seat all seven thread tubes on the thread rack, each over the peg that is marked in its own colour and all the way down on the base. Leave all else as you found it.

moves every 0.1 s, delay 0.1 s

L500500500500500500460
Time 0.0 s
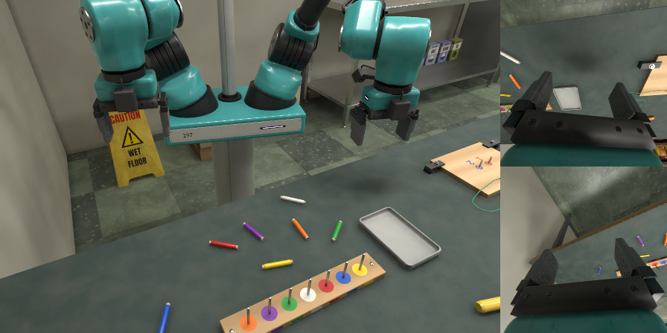C536 R444581388500600501599500516094 L567594402500600500599499516094

L499501498498503500460
L497501495495508501460
L491503487493512501460
L484506476491514501460
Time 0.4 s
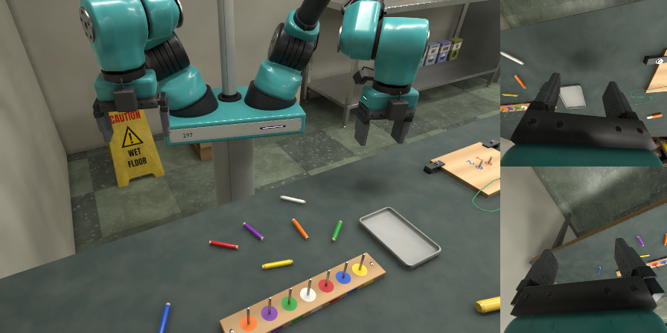C536 R445581388500600501599500516094 L565595400499600494600501505062

L477509466490515501466
L473512460490516502500
L472514457490516502500
L471516457490515501500
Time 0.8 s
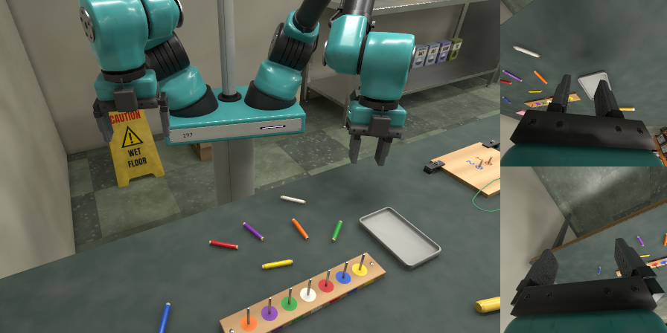C536 R445581388500600501599500516094 L555599386494598482599503484036

L472518458490515501500
L475520462490515502500
L481520471491515502500
L489518482492512501500
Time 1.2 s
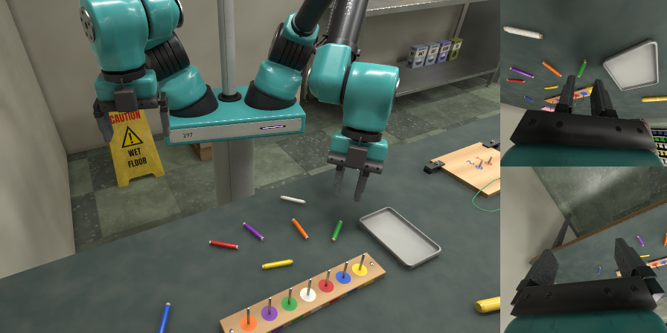C536 R444581388500600501599500516094 L543608369486595471592502461028

L495513490494509501500
L498507497496505501500
L500504500498502500500
hold
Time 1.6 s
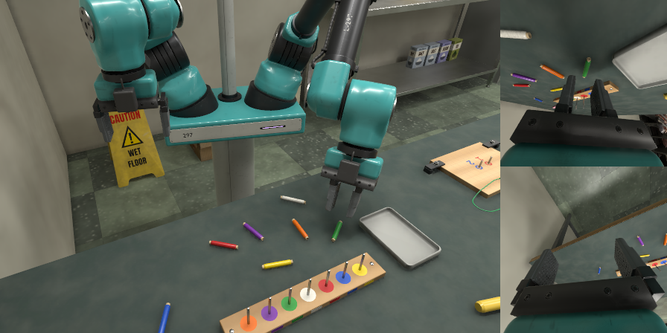C536 R445581388500600501599500516094 L540613366481592466587500451028

hold
L500501500
L501510500500498500500
L503519500500497500500
L502520500500498500500
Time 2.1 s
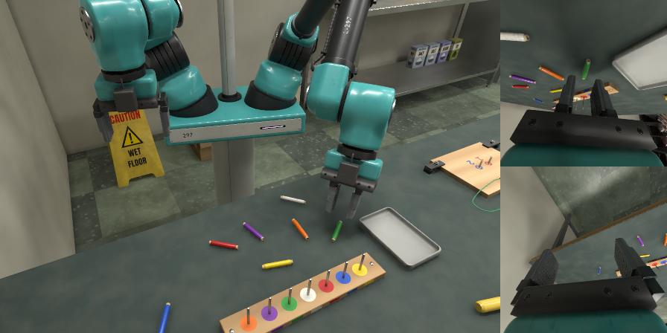C536 R444581388500600501599500516094 L541615366481592466588500452028

L501516500
L500511500
L500506500
hold
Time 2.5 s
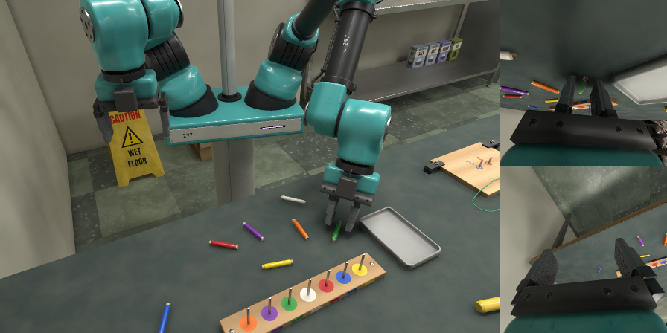C536 R445581388500600501599500516094 L541622366482592465588500453028

hold
L500501500500500500472
hold
hold
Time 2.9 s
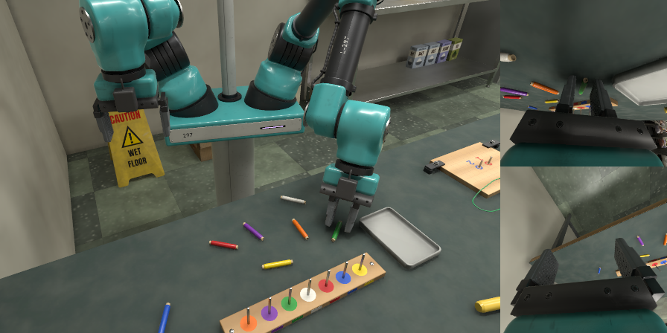C536 R445581388500600501599500516094 L541622366482592465588500453022

hold
hold
hold
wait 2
L500495500
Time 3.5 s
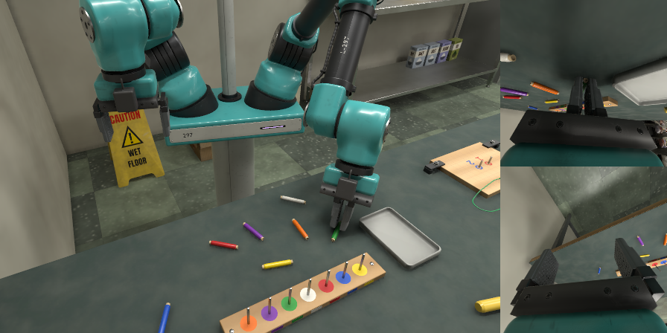C536 R445581388500600501599500516094 L541622366482592465588500453008

L500488500
L500483499502504494500
L500482498504509488500
L500482497504511486500
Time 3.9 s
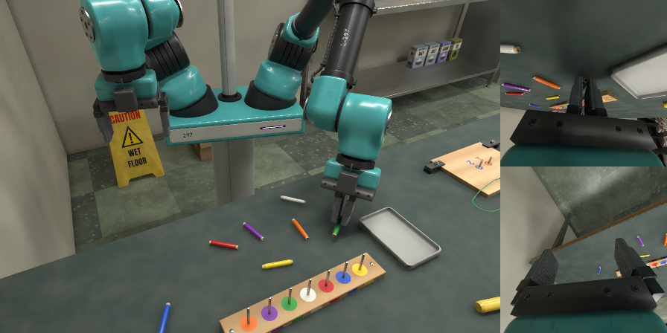C536 R444581388500600501599500516094 L541617366486594468586495449008

L501483495504511485500
L500484494504512485500
L499485492504512485500
L497485491504511485500
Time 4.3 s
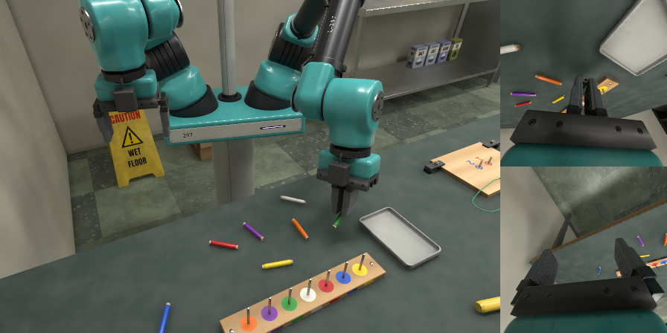C536 R445581388500600501599500516094 L541609363503596474573480434008

L496486490505511485500
L495487489505511486500
L493488487504511486500
L491489487504511485500
